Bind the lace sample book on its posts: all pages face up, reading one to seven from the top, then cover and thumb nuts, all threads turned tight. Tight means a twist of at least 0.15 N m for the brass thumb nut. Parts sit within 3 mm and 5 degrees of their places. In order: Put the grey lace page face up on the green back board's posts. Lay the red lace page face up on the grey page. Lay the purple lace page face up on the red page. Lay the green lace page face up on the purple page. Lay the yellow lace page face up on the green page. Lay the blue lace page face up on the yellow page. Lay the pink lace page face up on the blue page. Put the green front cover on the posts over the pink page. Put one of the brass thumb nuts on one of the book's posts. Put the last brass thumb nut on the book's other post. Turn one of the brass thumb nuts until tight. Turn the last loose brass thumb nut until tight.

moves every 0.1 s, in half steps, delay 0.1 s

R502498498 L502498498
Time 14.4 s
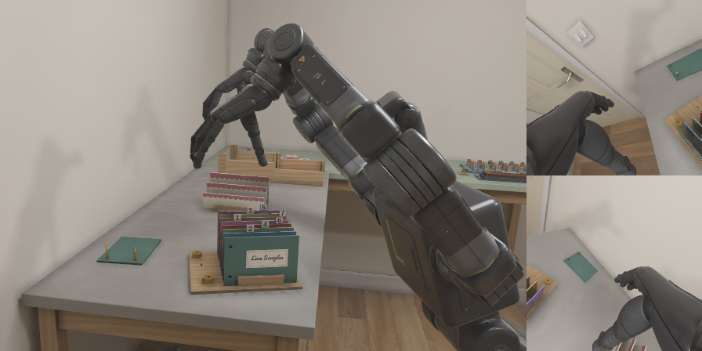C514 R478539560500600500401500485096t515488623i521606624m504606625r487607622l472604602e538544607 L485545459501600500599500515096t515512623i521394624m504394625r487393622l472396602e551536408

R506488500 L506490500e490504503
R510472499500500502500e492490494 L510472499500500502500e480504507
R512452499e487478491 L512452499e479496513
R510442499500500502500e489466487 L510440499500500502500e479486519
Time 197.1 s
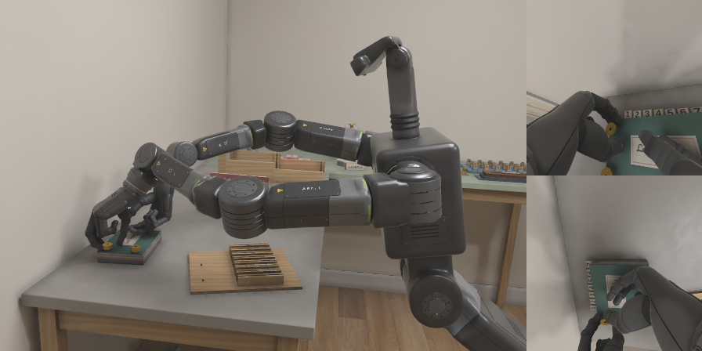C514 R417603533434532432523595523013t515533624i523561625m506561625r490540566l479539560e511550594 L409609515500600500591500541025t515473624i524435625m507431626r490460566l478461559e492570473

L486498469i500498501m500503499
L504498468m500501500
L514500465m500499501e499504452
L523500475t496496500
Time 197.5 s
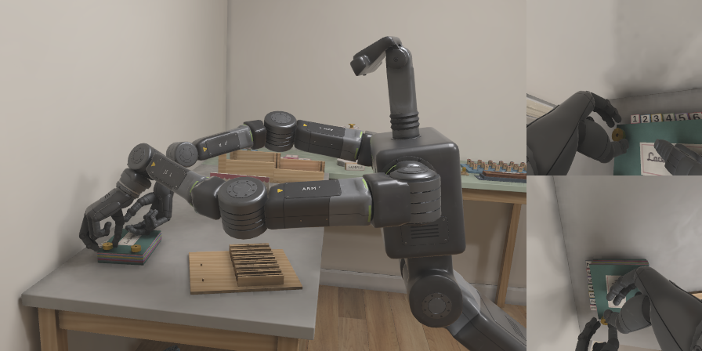C514 R417603533434532432522595523013t515533624i523561625m506561625r490540566l479539560e511550594 L409609509500600500592500540029t518478625i524433626m506434625r490460566l478461559e492570468

L536500492t496494499
L533502516t499497500
L512500531t500499500
L494500542t501501500
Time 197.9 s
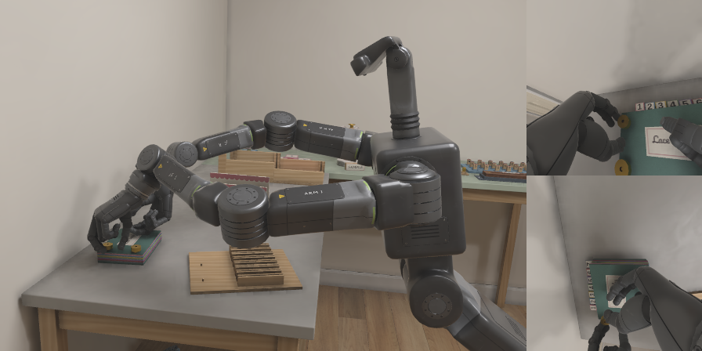C514 R417603533434532432523595523014t515533624i523561625m506561625r490540566l479539560e511550594 L414609509500600500591500541027t514472624i524428626m506433626r490460566l478461559e492572464

Rm501514502 L487500551i500506499
L480502535i500509498
L470500510i499507498m500505498
L471500484i500501500m500507498
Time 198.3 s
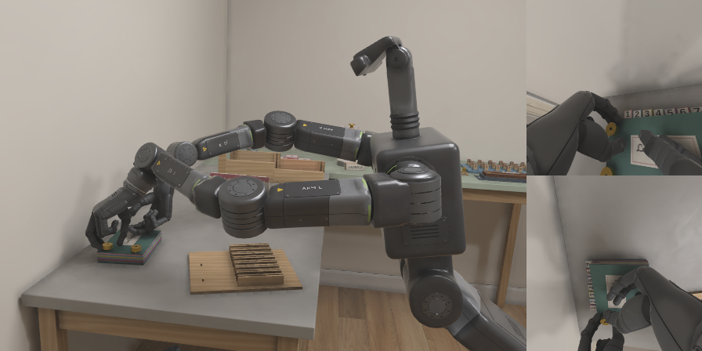C514 R417603533434532432523595523013t515533624i523561625m506561626r490540566l479539560e511550594 L409609515500600500591500541025t515473624i524435625m506431626r490460566l478461559e492570473

Rm501514501 L486498469i500498501
L504500468m501500500
L514500465i500499500m500499500
L523500475t496496499
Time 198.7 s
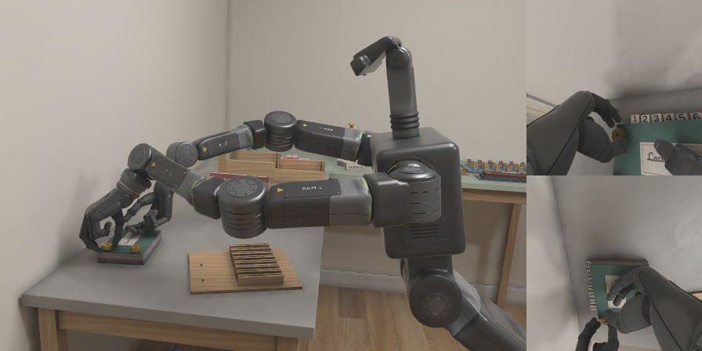C514 R417603533434532432522595523013t515533624i523561625m506560624r490540566l479539560e511550594 L409609509500600500592500540029t518477625i524433626m507434625r490460566l478461559e492571468

Rm501516503 L536500492t496495499
L533500516t499498500e501502484
L512500531
L494498542
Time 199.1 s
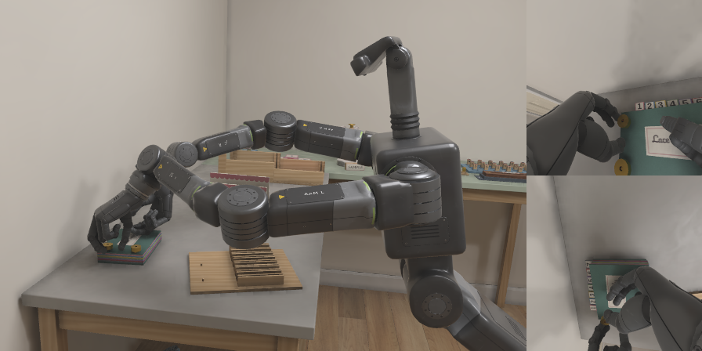C514 R417603533434532432523595523013t515533624i523561625m506561625r490540566l479539560e511550594 L414609509500600500591500541028t514473624i523428626m506433625r490460566l478461559e492571464

L487500549i500506499
L478500535i500509499
L469500512i500508499
L473498485i500502500m501506499
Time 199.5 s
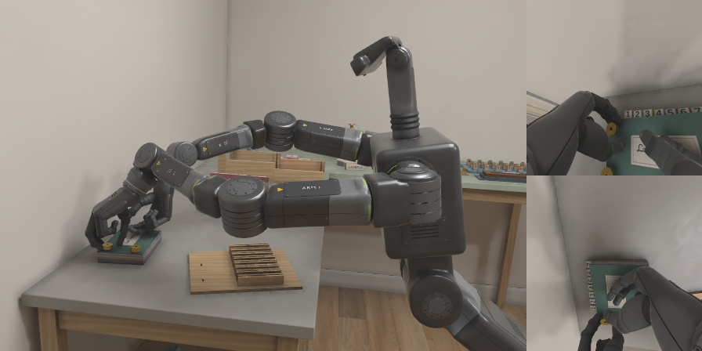C514 R417603533434532432523595523013t515533624i523561625m506561625r490540566l479539560e511550594 L409609515500600500591500541025t514473625i524435625m506431626r490460566l478461559e492569473

L486498469i500499500
L504500466i500497500m500501500
L512500465
L523500475t497496499m500499500
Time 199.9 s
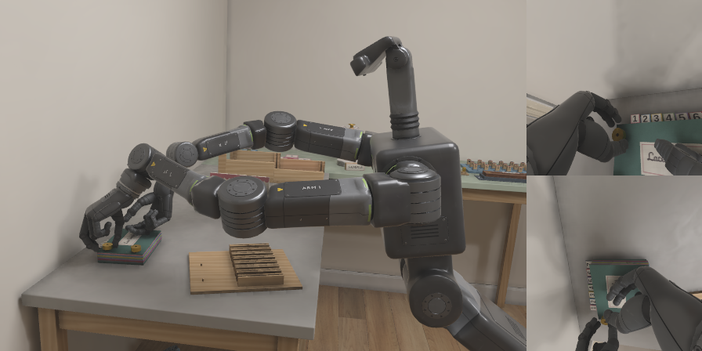C514 R417603533434532432522595523013t515533624i523561625m506561625r490540566l479539560e511550594 L409609509500600500592500540029t517477625i524433625m506434625r490460566l478461559e492570468

L536500492t497495499m500499500
L533500516t500498499
L512500531
L494500542t501500500i500503500
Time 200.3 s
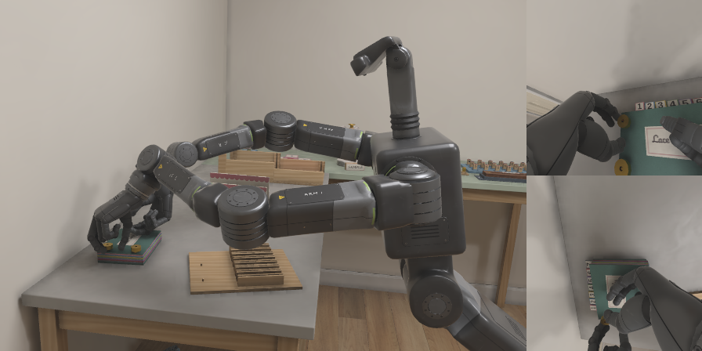C514 R417603533434532432523595523013t515533624i523561625m506561625r490540566l479539560e511550595 L414609509500600500591500541027t515473624i524428626m506433625r490460566l478461559e492572464

L487500551i500506499
L478500535i500509499
L468498510i499507499m500505499
L471498484i500501500m500507498
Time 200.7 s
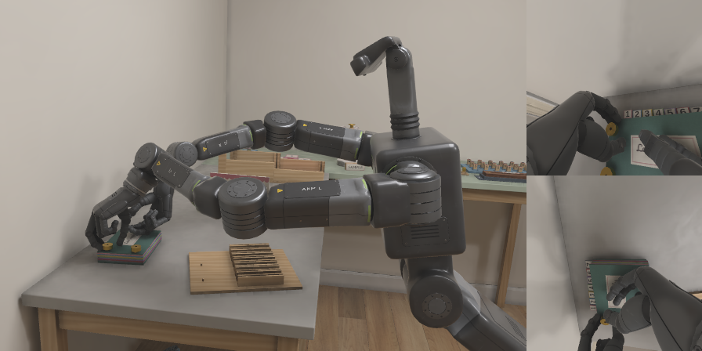C514 R417603533434532432523595523013t515533624i523561625m506561625r490540566l479539560e511550594 L409609515500600500591500541025t515473624i524435625m506431626r490460566l478461559e492570474

L486498469i500499500m500503499
Rm502515501 L504500468i500498500m500501500e500500462
L514500465m500499500
L525500473t495496499
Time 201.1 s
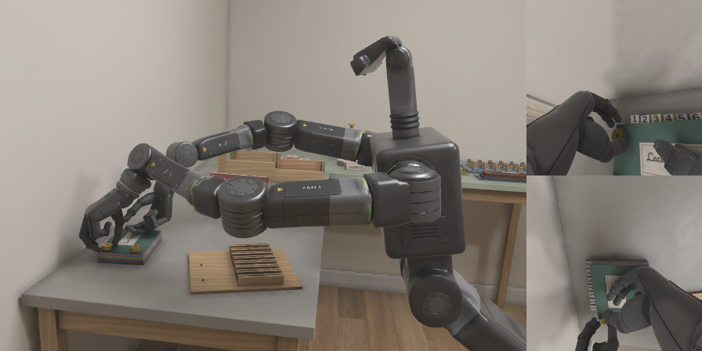C514 R417603533434532432522595523013t515533624i523561625m506560625r490540566l479539560e511550594 L409608510500600500592500540029t518477625i524433625m506434625r490460566l478461559e492570468

L537502490m500499500
Rm501517503 L533500516
L512500531t501500500
L492500542
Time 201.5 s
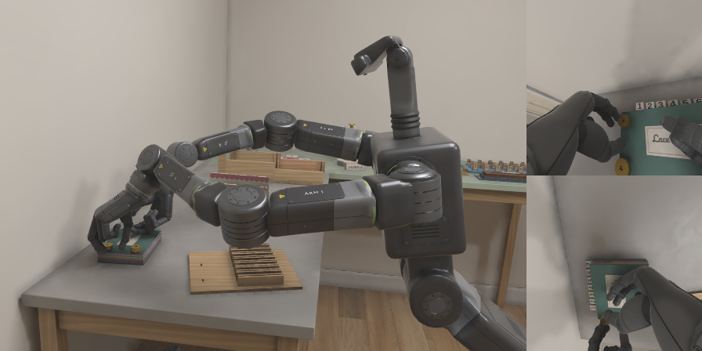C514 R417603533434532432523595523013t515533624i523561625m507561625r490540566l479539560e511550594 L414609509500600500591500541027t514473624i523428626m506433625r490460566l478461559e492572464

L485500551i501506499
L482502539i500508499
L479500519i500507499
L482498503i500501500m501507498
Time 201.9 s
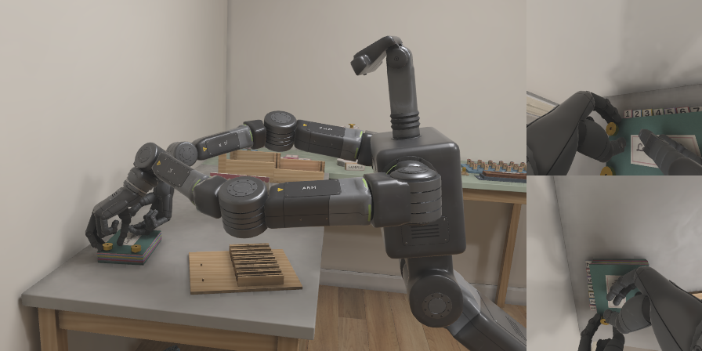C514 R417603533434532432523595523013t515533624i523561625m506561625r490540566l479539560e511550594 L410609515500600500591500541026t515473624i524434625m506429626r490460566l478461559e492570473

L490498499i500499500m500506499
Lm500502500
Lm500499500
Lm500499500
L498500500
L494500494
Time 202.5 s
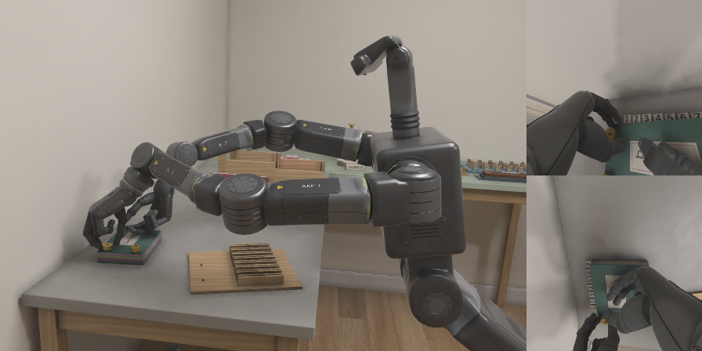C514 R417603533434532432523595523013t515533624i523561625m506561625r490540566l479539560e511550594 L409609515500600500591500541025t515473624i524434625m506433625r490460566l478461559e492569474

L489498489
L493498478
L500500472
L510500467
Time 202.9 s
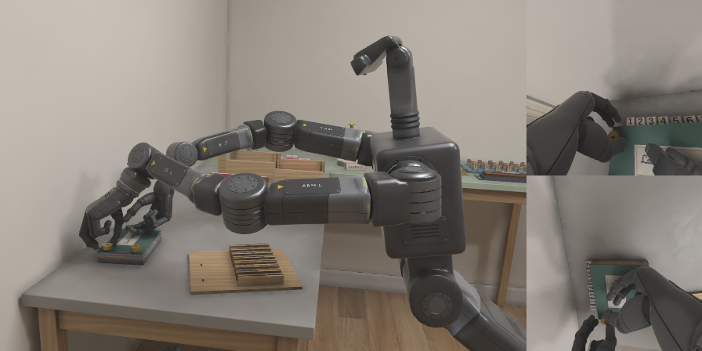C514 R417603533434532432523595523013t515533624i523561625m506561625r490540566l479539560e511550594 L407609512500600500592500540026t518475624i524434625m506433625r490460566l478461559e492570472

L518500467498500500500t496498499
L531500480t495495499
L538500500t496495499e502508466
L523500523t499499500e500500498
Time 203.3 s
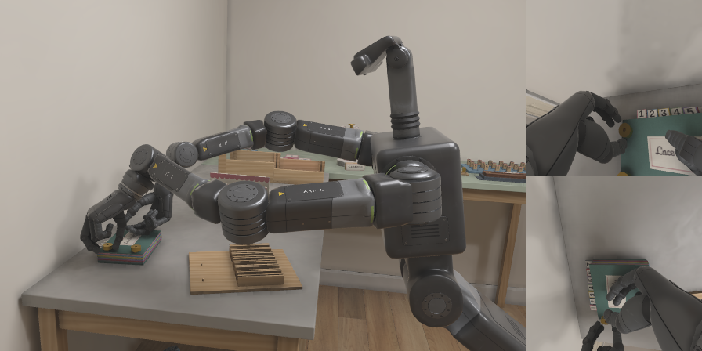C514 R417603533434532432523595523013t515533624i523561625m506561625r490540566l479539560e511550594 L412609508500600500592500540025t515474624i524433625m506433625r490460566l478461559e492572463

L502500536t501500500e498492530
L489500547
L483500547i500507499
L475500523i500508499
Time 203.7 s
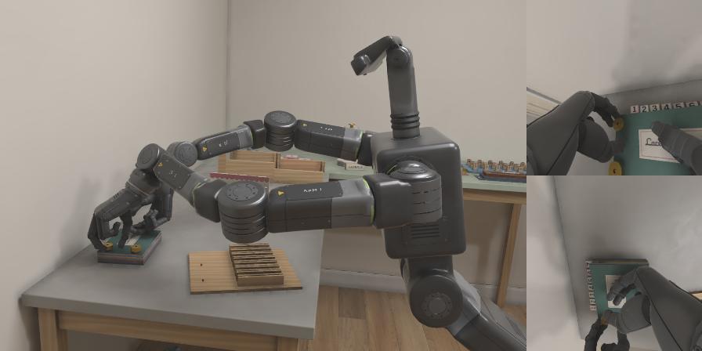C514 R417603533434532432523595523013t515533624i523561625m506561625r490540566l479539560e511550594 L412609513500600499591501541028t515473624i524429626m506430626r490460566l478461559e492570471

L470500498i500503500
Rm500516502 L479498475i500499500m500505499
L494498468m500501500
L508500467t499500500
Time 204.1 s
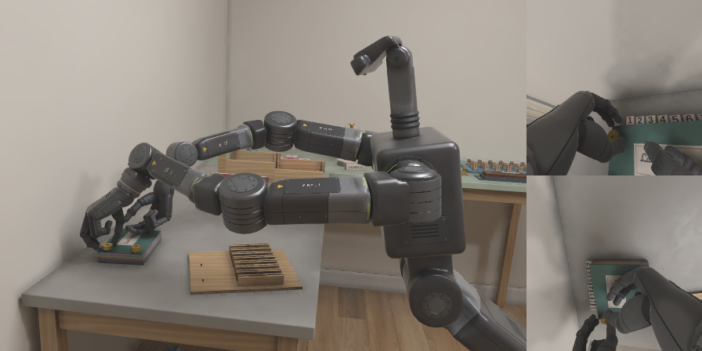C514 R417603533434532432523595523013t515533624i523561625m506561625r490540566l479539560e511550594 L407608513500600500592500540026t517475624i524434625m506434625r490460566l478461559e492569472

Rm501516502 L518500467t496497500m500499500
L531500478t495496500
L538500500t497495499
L523502525t500499500
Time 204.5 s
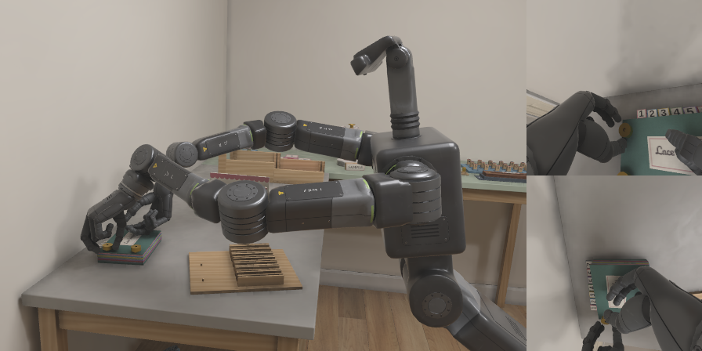C514 R417603533434532432522595523013t515533624i523561625m506561625r490540566l479539560e511550594 L412608508500600500591501540025t515474625i524433625m506433625r490460566l478461559e492572463

Rm501516502 L502500536
L489500547
L483498547i500508499
L479498525i499509499
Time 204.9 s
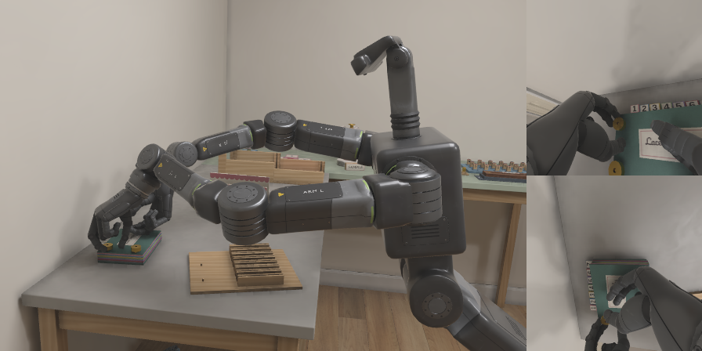C514 R417603533434533432523595523013t515533624i523561625m506561625r490540566l479539560e511550594 L412609513500600499591500541029t515473624i524429626m506430626r490460566l478461559e492571470

Rm501516502 L478498503m501505499
L491500482i500499500
L505498478
L507500484
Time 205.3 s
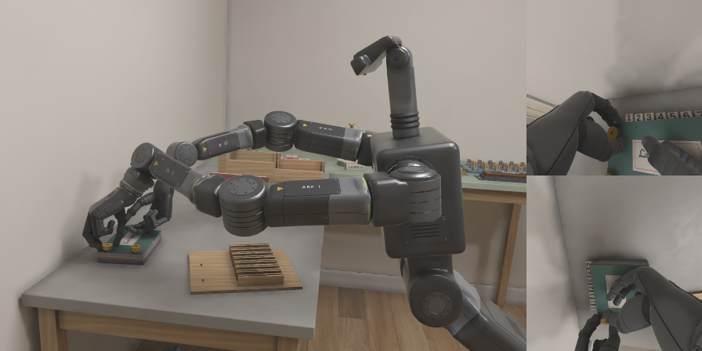C514 R417603533434532432523595523013t515533624i523561625m506561625r490540566l479539560e511550594 L409609513500600500592500540024t515473624i523434625m506433625r490460566l478461559e492571470

Lm500499500
hold
hold
L502498502500504500500t500495500i500504500m500505500
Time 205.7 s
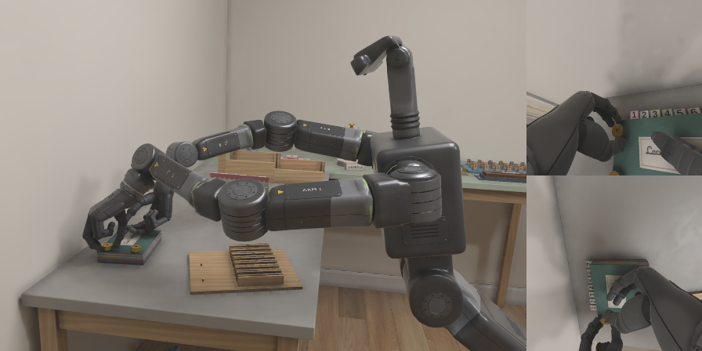C514 R417603533434532432523595523013t515533624i523561625m506561625r490540566l479539560e511550594 L410609511500600500592500540025t515473624i524433625m506433625r490460566l478461559e492571469

L502498502500510500500m500505500
Rm502516502 L500498500500522500500t500495500i500504500m500505500e499498476
L500500500500532500500t500499500m500501500
L500500500500544500500t502483494i499508498m500507497r500499499l501500499
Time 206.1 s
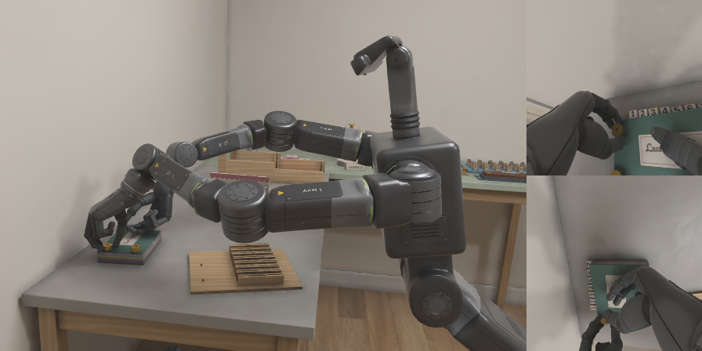C514 R417603533434532432523595523013t515533624i523561625m506561625r490540566l479539560e511550594 L410608511500600500595500530018t515470625i524436625m506437625r490460566l478461559e492571465

L500500502500554500500t504467485i498516494m499514493r500500497l501500497
L500500502500558500500t504467485i497516494m499514493
Rm501515502 L498498502500560500500t502471487i497514494m499512494r500500497
L498498502500560500500t501468485i497516494m500514494r500500497l501500498
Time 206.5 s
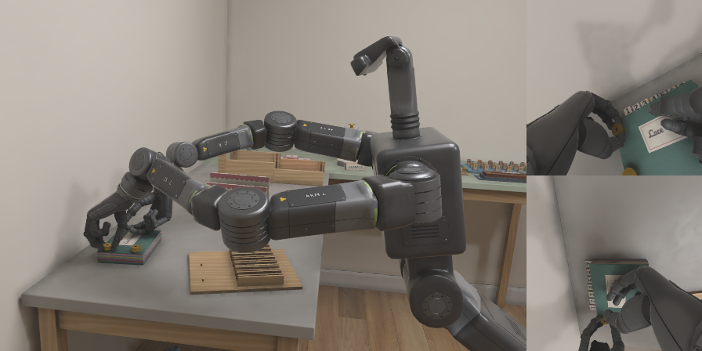C514 R417603533434532432523595523013t515533624i523561625m507561625r490540566l479539560e511550594 L410609511500600499600500493013t518466624i524437625m505439624r490460563l479461557e493573457

L498498502502558500500t500465483i497519493m500515493r500500497l501499498
L500498502502558500500t500465482r500500497l500499498
Rm500515502 L500498504500560500500t499467483i497518493m500513493r500500497l500500498
L500498504500560500500t498470486i498517494m501512494l500500498
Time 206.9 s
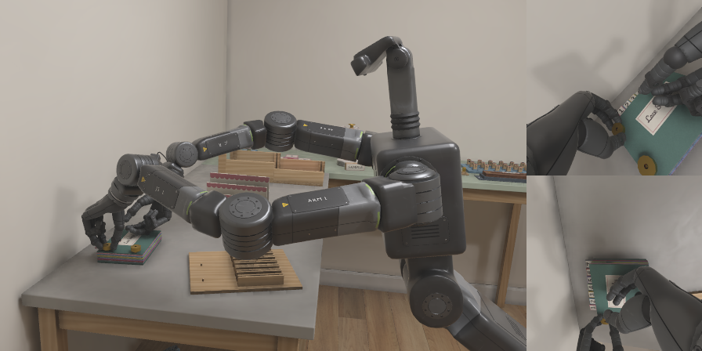C514 R417603533434532432523595523013t515533624i523561625m507561625r490540566l479539560e511550594 L410609511500600500588500453013t519466624i523437625m505440624r491460560l479460554e494574455

L500498504500560500500t496473488i499516494m501511495r500499498l500499498
L500498504500560500500t496474488i499515494m501510495
L502498506500556500500t495476490i498514495m500509496r499499498l500499499
L502498506500536502500t494477491i498513496r499499499l500499499
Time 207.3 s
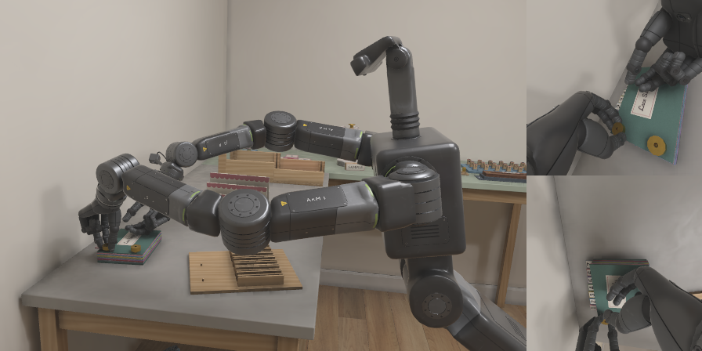C514 R417603533434532432523595523013t515533624i523561625m506561625r490540566l479539560e511550594 L410609511500600500561500421013t519467624i524437625m506440624r491459558l479459552e492571461

Rm501515502 Lt494477491i498512496m500508496
L504498504498504500500r500498499
Lt494477490
Lt494476490m500509496
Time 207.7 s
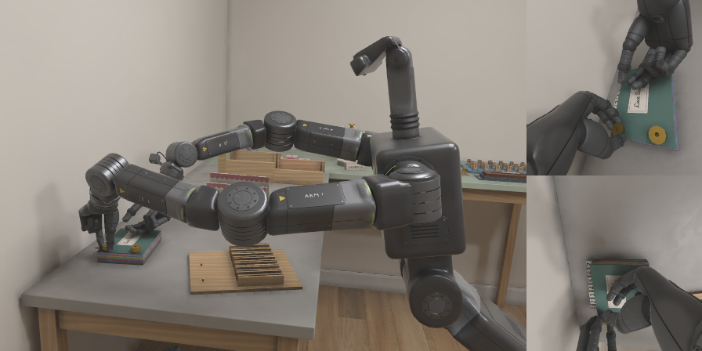C514 R417603533434532432523595523013t515533624i523561625m506561625r490540566l479539560e511550594 L410609511499600500552501415014t517467624i524437625m506439624r490458556l478458551e492571463

L502498504500496500500t497488496i499506498m500505498
Rm501515502 L502498504500490500500t501500500i500500501m500501500r500501500
L502498504498484500500t501501500i500499500m500499500
L502498504498482498500t501501500i500498500m500498500e503500484
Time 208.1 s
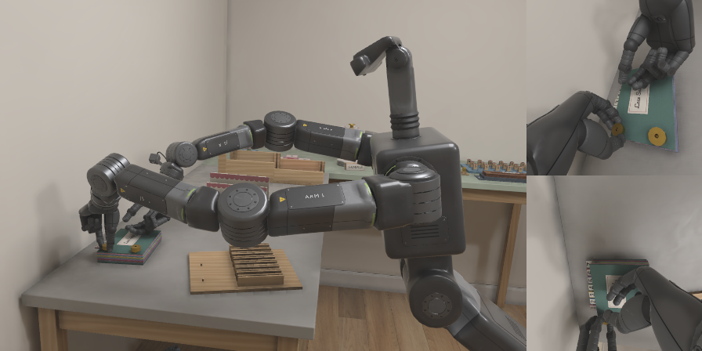C514 R417603533434532432523595523013t515533624i523561625m506561625r490540566l479539560e511550594 L410609511499600501556501417016t517469624i524437626m505439625r490458556l478458551e492572461

L502500504500484498500t500501500i500498500m500498500
Lt500502500i500497500m500497500
Lt499505500i500496500m501495500r500502502l500501503
L500500500t498505500i500498500m501494500r500501506
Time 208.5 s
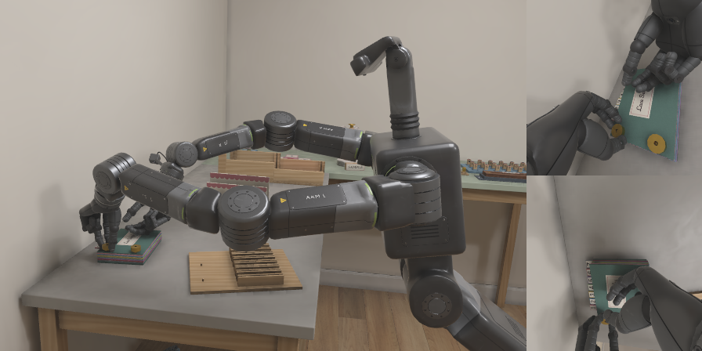C514 R417603533434532432523595523013t515533624i523561625m506561625r490540566l479539560e511550594 L410609512500600501563501423021t517471624i524434625m505436625r490458556l478458551e492572459

Lt498503500i500498500m501497500r500500505l501503504
Lr500500504l501501505
Lr500500502
R504522504t500494500i500506501m501521501 Lt500505500i499494500m500495500r500500502l500500503
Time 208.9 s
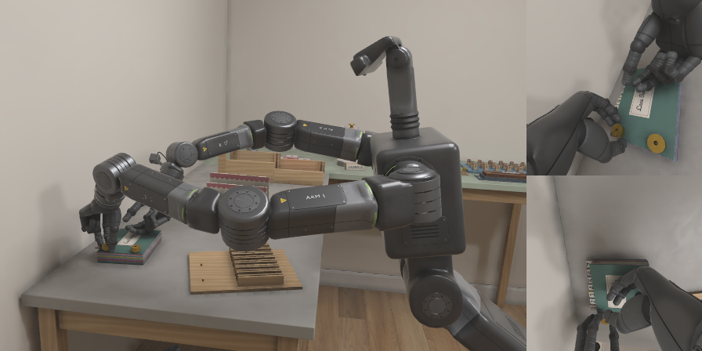C514 R417603533434532432522595523013t515533624i523561625m506561625r490540566l479539560e511550594 L410609512500600500563500423028t515475624i524432625m506432625r490459562l479461557e492572459

R504514504t500489500i500511500m501528499 L500498502498502500500t500511500i499489500m500489500r500500502l500500502
R506498506t500484500i500516500m501536497 L500494502t500515500i500485500m500485500r500500502
R511480509t500482500i500518500m501540495 L502484502500500500500i500489500r500500502
R523460517t500486500m500533495 L506470500500496500500
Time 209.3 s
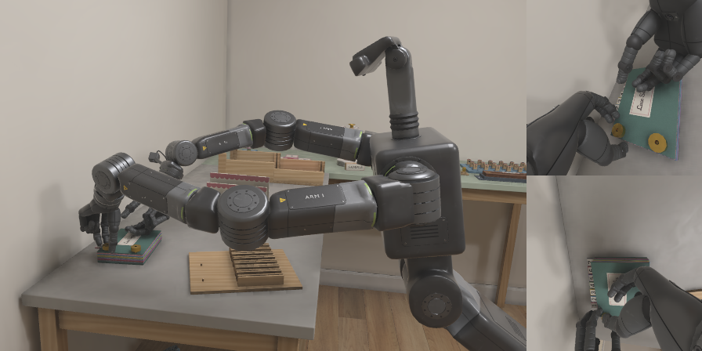C514 R417601533434532432522595523040t515521625i523574625m507578625r490540566l479539560e512548595 L410608511500600500563500422052t515486624i524419625m506420625r490460565l479461559e492571459

R535438524 L510452495r500500501
R552422529m499510499 L519436485500492502500
R564412534m499488504 L533424474500486502500
R568416536m500482505 L546420459500480500500
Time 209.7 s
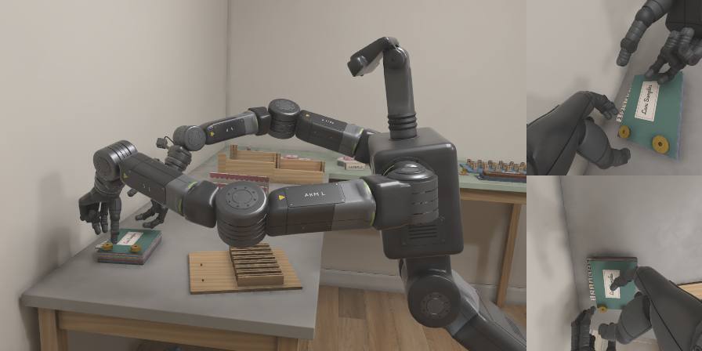C514 R425588538434531432522595522070t515509625i523584626m507604621r490540566l479539560e518536607 L412598510499600500566500425059t515490624i524416625m506416625r490460566l479461559e493568452

R564422536m500483504 L557418449500474498500
R552440529m500491501 L559422445500472498500e522474427
R535458520m500496500 L555426447500474500500e522470435
R521476511 L546440457500480498500
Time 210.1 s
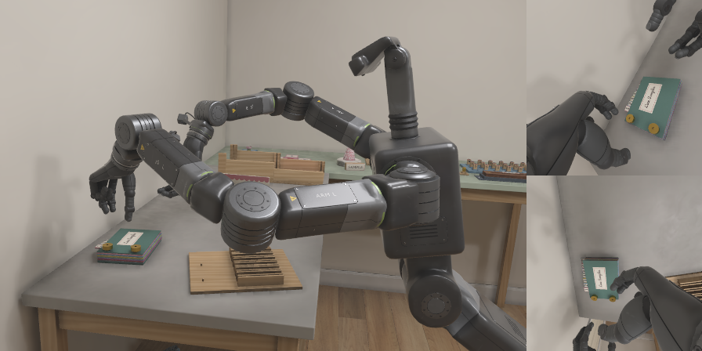C514 R437573544434531432521595522061t515509625i523584626m506586625r490540566l479539560e527527617 L423581499499600500579500438060t515490624i524416625m506416625r490460566l479461559e498563437

L532458470500486498500
L521476483500492498500
hold
hold
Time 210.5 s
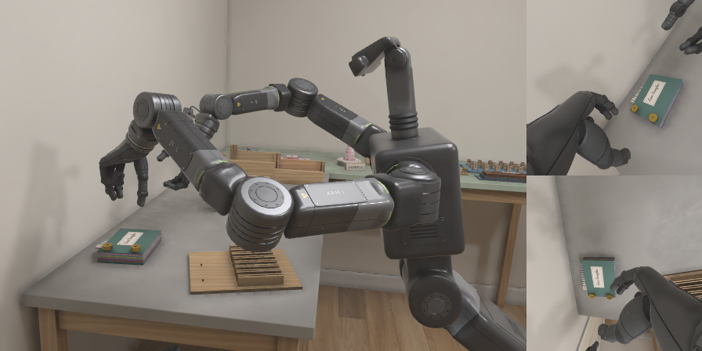C514 R438571545434531432521595522060t515509625i523584626m506585625r490540566l479539560e527527617 L429574493500600500584500446060t515490624i524416625m506416625r490460566l479461559e500561432

R504498502 L502498502500500500500
L502498502
hold
hold
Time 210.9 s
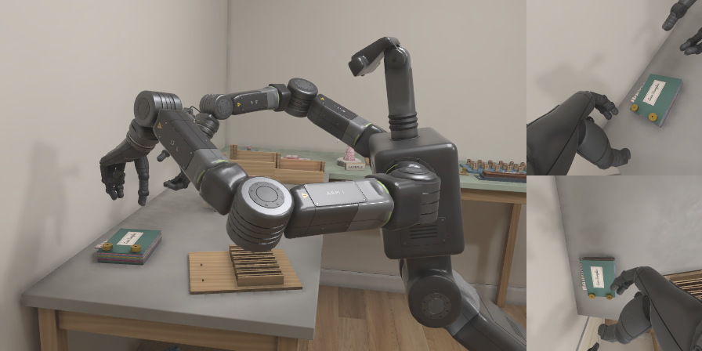C514 R438571545434531432521595522060t515509625i523584626m506585625r490540566l479539560e527526617 L429574494500600500584500446060t515490624i524416625m506416625r490460566l479461559e500560432

hold
hold
hold
hold
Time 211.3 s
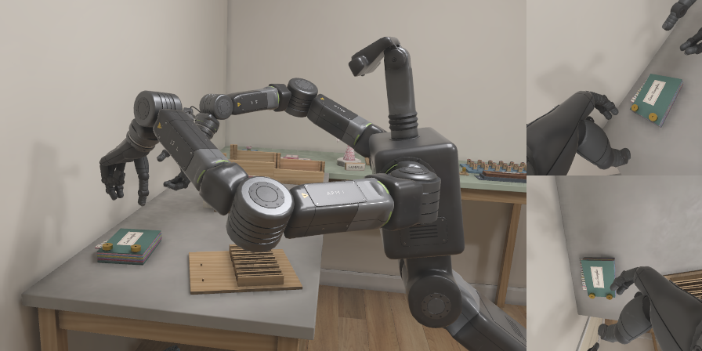C514 R438571545434531432521595522060t515509625i523584626m506585625r490540566l479539560e527526617 L429574493500600500584500446060t515490624i524416625m506416625r490460566l479461559e500561432

hold
hold
hold
hold
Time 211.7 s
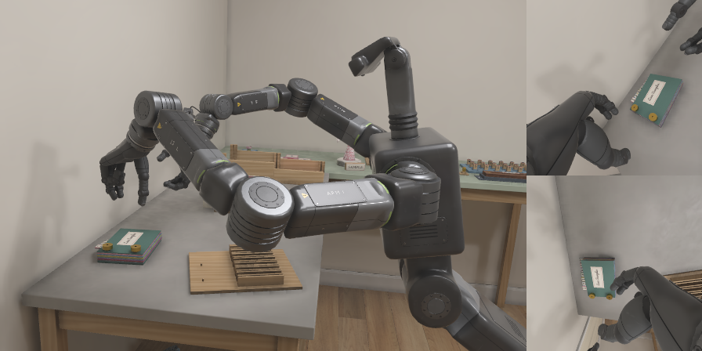C514 R438571545434531432521595522060t515509625i523584626m506585625r490540566l479539560e527526617 L429574494500600500584500446060t515490624i524416625m506416625r490460566l479461559e500561432

done
